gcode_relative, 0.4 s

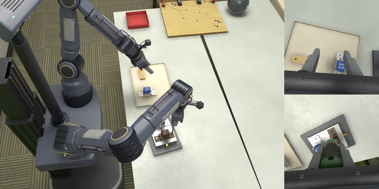R 522 -139 195, 0 0 -100, -21 -98 0, 31. L 457 206 169, 54 1 -84, 13 -99 8, 51. Base. Camera 301 -703 1220, 7 57 -82, 99 -13 0

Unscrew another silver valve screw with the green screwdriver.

T1 G91 G1 X0.0 Y0.0 Z2.8 A-0.2 B-0.2 C-37.7 S1.0
